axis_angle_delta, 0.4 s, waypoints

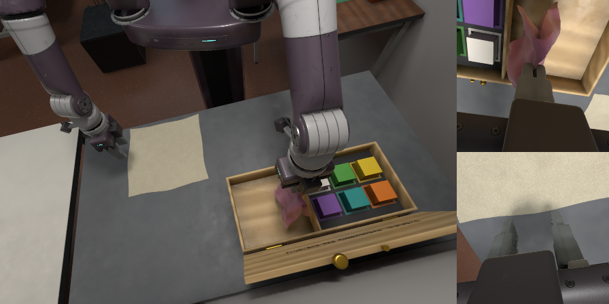R 442 -199 873, 0 0 -100, 95 31 0, 42. L 547 329 965, 1 1 -100, 34 -94 0, 2. Base. Camera 732 252 1475, -45 -15 -88, -13 99 -10

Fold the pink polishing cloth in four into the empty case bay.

right position: 0.0 0.0 0.0
left position: 0.0 0.5 -4.8; rotation: 0.00 1.00 0.00 0.8; gripper: 0.0
base: 0.0 0.0 0.0
